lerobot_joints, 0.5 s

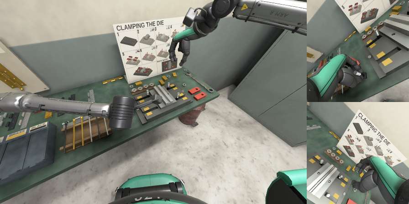R joints 120 54 -100 102 -88 60 -159, 557 -154 202, 0 0 -100, 87 49 0, 30, tips 15 24 124, 24 69 125, 6 69 125, -10 40 66, -21 39 60. L joints 93 37 -98 135 47 -105 119, 380 77 40, -1 1 -100, -92 -40 0, 5, tips 15 -34 125, 24 -53 126, 6 -54 126, -10 -41 66, -21 -39 59. Torso joints 229. Base. Camera 144 -8 425, 64 -7 -76, -9 -100 1
{"right_j1.pos": 120.2, "right_j2.pos": 54.1, "right_j3.pos": -100.4, "right_j4.pos": 102.4, "right_j5.pos": -88.4, "right_j6.pos": 59.8, "right_j7.pos": -158.6, "right_grip.pos": 31, "right_thumb_x.pos": 15.2, "right_thumb_y.pos": 24.3, "right_thumb_z.pos": 124.1, "right_index_x.pos": 24.2, "right_index_y.pos": 69.2, "right_index_z.pos": 125.0, "right_middle_x.pos": 5.9, "right_middle_y.pos": 69.3, "right_middle_z.pos": 125.1, "right_ring_x.pos": -9.8, "right_ring_y.pos": 39.9, "right_ring_z.pos": 66.1, "right_little_x.pos": -21.0, "right_little_y.pos": 39.4, "right_little_z.pos": 59.8, "left_j1.pos": 92.5, "left_j2.pos": 37.1, "left_j3.pos": -97.8, "left_j4.pos": 135.1, "left_j5.pos": 47.3, "left_j6.pos": -105.2, "left_j7.pos": 118.9, "left_grip.pos": 5, "left_thumb_x.pos": 15.3, "left_thumb_y.pos": -33.7, "left_thumb_z.pos": 124.7, "left_index_x.pos": 24.5, "left_index_y.pos": -52.7, "left_index_z.pos": 125.8, "left_middle_x.pos": 6.5, "left_middle_y.pos": -53.7, "left_middle_z.pos": 125.9, "left_ring_x.pos": -10.2, "left_ring_y.pos": -40.7, "left_ring_z.pos": 65.8, "left_little_x.pos": -21.2, "left_little_y.pos": -39.1, "left_little_z.pos": 59.3, "t1.pos": 229.0, "forward.pos": 0.0, "left.pos": 0.0, "turn_left.pos": 0.0}

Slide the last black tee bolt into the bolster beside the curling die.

{"right_j1.pos": 120.4, "right_j2.pos": 54.0, "right_j3.pos": -101.2, "right_j4.pos": 102.2, "right_j5.pos": -88.2, "right_j6.pos": 59.2, "right_j7.pos": -158.7, "right_grip.pos": 31, "right_thumb_x.pos": 15.4, "right_thumb_y.pos": 24.4, "right_thumb_z.pos": 124.1, "right_index_x.pos": 24.2, "right_index_y.pos": 69.3, "right_index_z.pos": 125.0, "right_middle_x.pos": 5.8, "right_middle_y.pos": 69.2, "right_middle_z.pos": 125.1, "right_ring_x.pos": -9.8, "right_ring_y.pos": 40.1, "right_ring_z.pos": 65.3, "right_little_x.pos": -20.8, "right_little_y.pos": 39.4, "right_little_z.pos": 59.9, "left_j1.pos": 94.9, "left_j2.pos": 34.4, "left_j3.pos": -97.2, "left_j4.pos": 133.3, "left_j5.pos": 51.5, "left_j6.pos": -106.9, "left_j7.pos": 121.8, "left_grip.pos": 0, "left_thumb_x.pos": 16.2, "left_thumb_y.pos": -44.6, "left_thumb_z.pos": 120.6, "left_index_x.pos": 22.8, "left_index_y.pos": -47.4, "left_index_z.pos": 123.3, "left_middle_x.pos": 5.5, "left_middle_y.pos": -50.4, "left_middle_z.pos": 122.7, "left_ring_x.pos": -10.2, "left_ring_y.pos": -40.6, "left_ring_z.pos": 61.1, "left_little_x.pos": -20.7, "left_little_y.pos": -39.1, "left_little_z.pos": 56.3, "t1.pos": 231.0, "forward.pos": 0.0, "left.pos": 0.0, "turn_left.pos": 0.0}
